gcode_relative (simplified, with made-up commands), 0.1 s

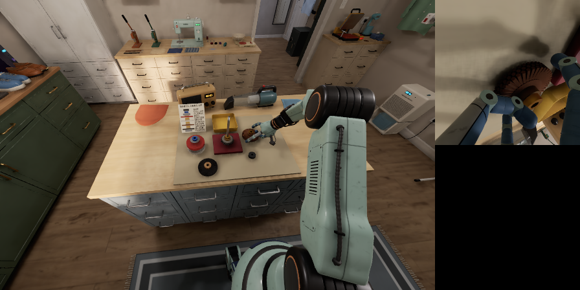R 606 -90 13, 26 43 -86, 44 74 50, 101, tips 0 27 98, 65 37 147, -65 37 147. Base. Head -6 51. Camera 46 202 667, 62 -7 -78, -11 -99 0

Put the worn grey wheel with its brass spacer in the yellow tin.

G91 G1 X0.0 Y0.0 Z11.0 A0.0 B0.0 C0.0 S101.6
